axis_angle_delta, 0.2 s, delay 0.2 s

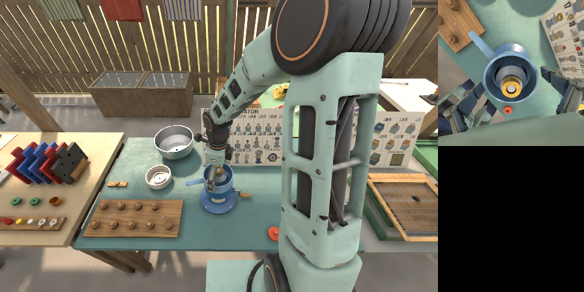R 406 139 167, 0 0 -100, 96 -29 0, 138. Base. Camera 0 135 766, 69 0 -73, 0 -100 0

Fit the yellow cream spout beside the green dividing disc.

position: 1.9 -5.0 4.1; rotation: -0.01 0.11 -0.99 3.3
base: 0.0 0.0 0.0
